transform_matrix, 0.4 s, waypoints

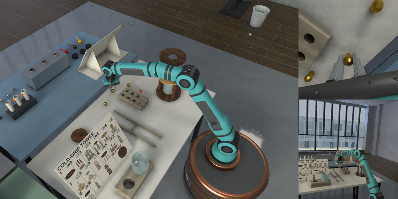R 945 189 42, 0 0 -100, 59 80 0, 21. Base. Camera 39 1045 1340, 37 -55 -75, -82 -58 2
matrix: -0.804 0.594 0.002 0.945 0.594 0.804 -0.005 0.189 -0.005 -0.002 -1.000 0.042; gripper: 0.021
base: 0.000 0.000 0.000

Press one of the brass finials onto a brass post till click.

matrix: -0.804 0.594 0.002 0.906 0.594 0.804 -0.004 0.154 -0.004 -0.002 -1.000 0.192; gripper: 0.010
